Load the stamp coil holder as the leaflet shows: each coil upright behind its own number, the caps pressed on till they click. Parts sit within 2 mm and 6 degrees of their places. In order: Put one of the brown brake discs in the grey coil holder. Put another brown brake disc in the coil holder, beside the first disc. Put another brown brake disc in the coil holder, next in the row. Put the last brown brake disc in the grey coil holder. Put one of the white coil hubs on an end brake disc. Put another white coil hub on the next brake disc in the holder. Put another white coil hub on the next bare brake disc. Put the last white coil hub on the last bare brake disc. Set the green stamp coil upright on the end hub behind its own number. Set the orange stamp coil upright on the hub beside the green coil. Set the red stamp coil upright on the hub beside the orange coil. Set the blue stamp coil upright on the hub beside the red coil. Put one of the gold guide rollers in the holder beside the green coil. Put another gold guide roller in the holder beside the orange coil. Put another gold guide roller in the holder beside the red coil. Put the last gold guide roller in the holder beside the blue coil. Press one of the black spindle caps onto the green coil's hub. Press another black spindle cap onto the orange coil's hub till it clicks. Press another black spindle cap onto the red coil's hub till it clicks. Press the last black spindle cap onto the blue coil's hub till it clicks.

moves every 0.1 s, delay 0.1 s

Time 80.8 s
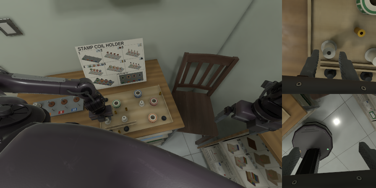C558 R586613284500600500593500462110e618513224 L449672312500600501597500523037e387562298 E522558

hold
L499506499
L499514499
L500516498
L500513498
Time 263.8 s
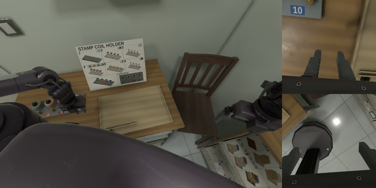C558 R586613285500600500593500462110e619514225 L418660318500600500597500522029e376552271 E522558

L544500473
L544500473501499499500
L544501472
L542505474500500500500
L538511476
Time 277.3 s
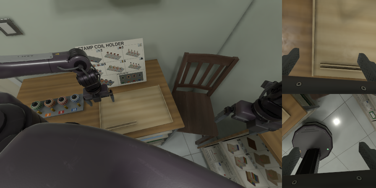C558 R586613284500600500593500462110e619514224 L446650329500600500597500523109e385554297 E522558

hold
L500499499
hold
hold
hold
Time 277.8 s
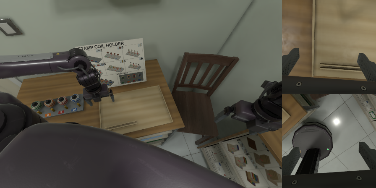C558 R586613284500600500593500462110e619514224 L446650329500600500597500523109e385554297 E522558

hold
hold
hold
hold
hold
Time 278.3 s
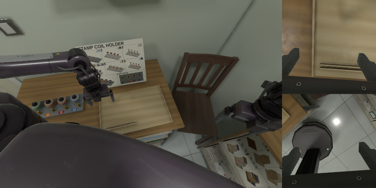C558 R586613284500600500593500462110e619514224 L446650329500600500597500523109e385554297 E522558

done
